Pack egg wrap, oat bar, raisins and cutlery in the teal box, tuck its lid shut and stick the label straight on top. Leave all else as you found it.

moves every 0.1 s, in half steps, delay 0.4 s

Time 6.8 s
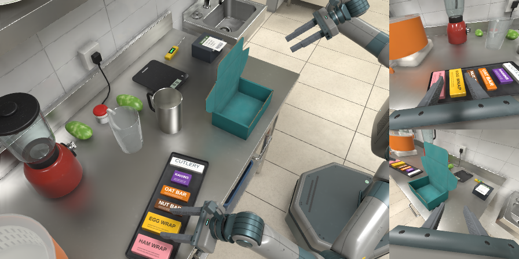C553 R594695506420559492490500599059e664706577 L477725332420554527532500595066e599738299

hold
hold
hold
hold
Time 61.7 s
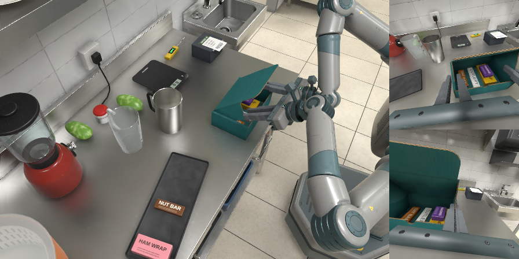C553 R565720475417521552554501584002e626651503 L544708425436560549561500580020e587680308

L475442483502548501500
L477442491502548501517
L481446507502548501500
L484448526502548501522
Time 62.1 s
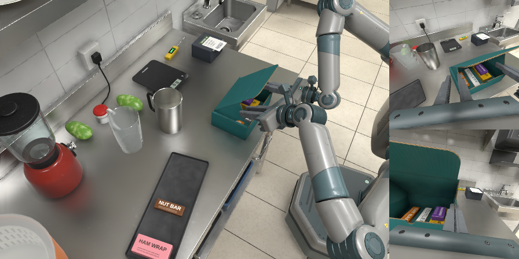C553 R565720475417521552554501584002e626651503 L540700421452560564579499561029e594684300

L487450544502548501500
L490450555502548504521e450476563
L490452558501548503500e446472572
L496450563503548502516
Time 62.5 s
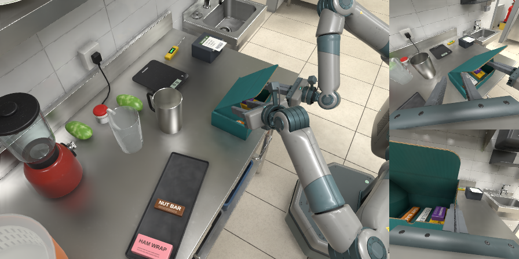C553 R565720475417521552554501584002e626650503 L536691420470560575592498538068e592684301

L506454574502548501500
R501500498505500496504 L520466585503546499500
R500500496 L543482602502544501500
R500500496505498496504 L565500613502538501500
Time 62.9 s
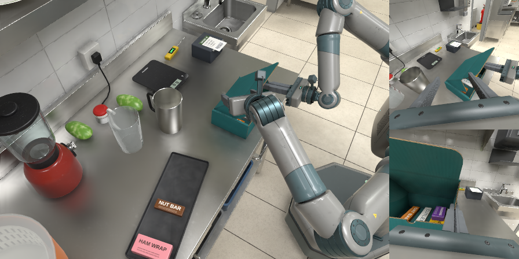C553 R565720475417521552554503584003e627651504 L534685427488559580599499515102e586681309

R500500493505496496504 L574522609502530501500e466498566
R499498490504492498504 L575542595501520503500
R500494488506492499504 L566560561500510504500
R502492482506492499504 L557574533
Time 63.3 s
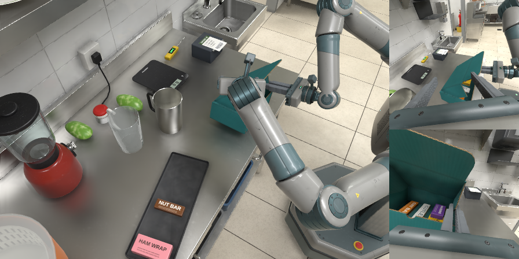C553 R566720476419521555556503583010e626651504 L538678440513558581599498485105e575677327

R498494480509494501504 L543590517
R495500485507498500504 L534594507499490506500
R494504487503500502504 L521590508
R494506494503504502504 L513572513
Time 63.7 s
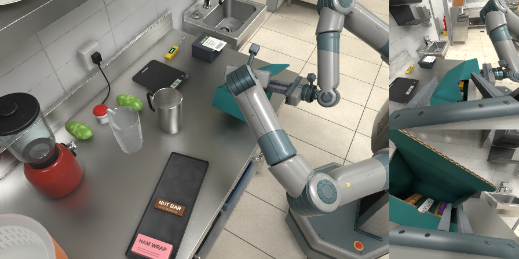C553 R566720477418523552554503584012e627650506 L549682449525557578596497471104e573679331

R500500507498500499504 L496494510497500501503
R502500504498498496490 L496474518498500503500
hold
hold
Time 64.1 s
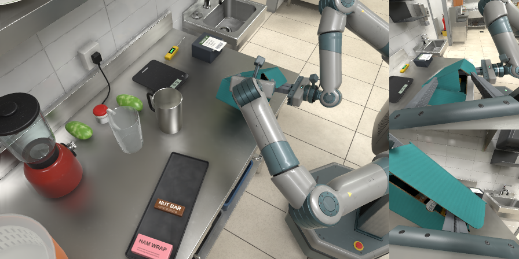C553 R566719475417520552553501585000e627650505 L552691446526555579596496472105e574684326

hold
hold
hold
hold
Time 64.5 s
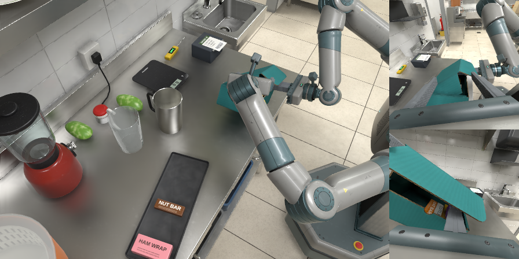C553 R566719476417522551552502585000e628649507 L551687448528556578595495469107e573682329

L502506504
L500506500
L497508498
L494508494
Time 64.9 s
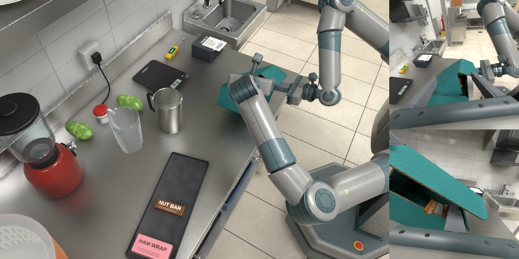C553 R566719476417522551552501585000e628649506 L551687448527556579595496470107e573682328

L492508490
L491508485
L488510481
R503498499500500500511 L485510479
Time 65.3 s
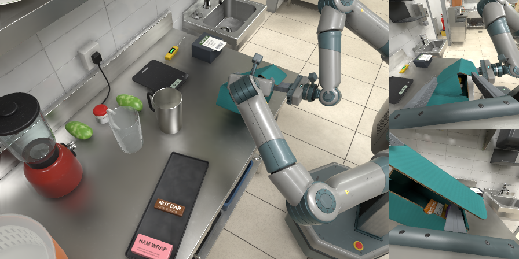C553 R566719476417522551552501585000e628649506 L550687447527556579596496471107e573682328

L482510475e506504487
R503498499500500500518 L481510474
L480510471
R503498502500500500512 L478512470
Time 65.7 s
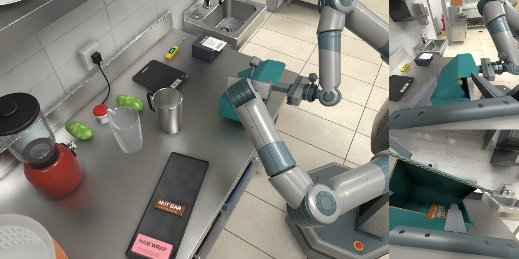C553 R566720476417522551552501585006e628650506 L548688444526556579596496471107e574684326

L476512471
R503498502500500500504 L476514471
L477514472
L479514473
